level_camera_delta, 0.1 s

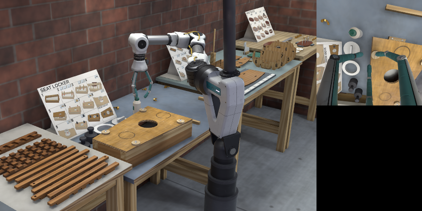R -94 792 2099, -1 100 -1, 55 -1 -84, 46, tips 0 -29 199, 26 15 200, -25 15 200. Base. Camera 971, 0 37 93, 100 -1 0

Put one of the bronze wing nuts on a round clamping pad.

R453469564501463500496t500500501i499500500m500499500 B500500500
